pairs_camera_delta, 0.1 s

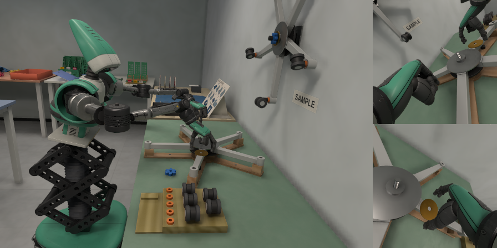R 74 111 1231, -5 95 31, 97 12 -19, 84, tips 16 -2 125, 24 95 126, 6 98 126, -10 40 66, -21 39 60. L 82 -10 1480, 19 98 3, -74 13 66, 0, tips 21 -44 80, 18 -48 125, 6 -44 74, -10 -40 66, -22 -39 60. Base. Camera 590, 6 -95 -31

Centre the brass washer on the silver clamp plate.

R: position x=-1 y=+6 z=+2 grip=-7 thumb thumb_x=-1 thumb_y=+4 thumb_z=-1 index index_x=+0 index_y=-2 index_z=-1 middle middle_x=+0 middle_y=-4 middle_z=-1 ring ring_x=+0 ring_y=+0 ring_z=+0 little little_x=+0 little_y=+0 little_z=+0 | L: thumb thumb_x=-1 thumb_y=-1 thumb_z=+0 index index_x=+0 index_y=+0 index_z=+0 middle middle_x=+1 middle_y=+0 middle_z=+0 ring ring_x=+0 ring_y=+0 ring_z=+0 little little_x=+0 little_y=+1 little_z=+0
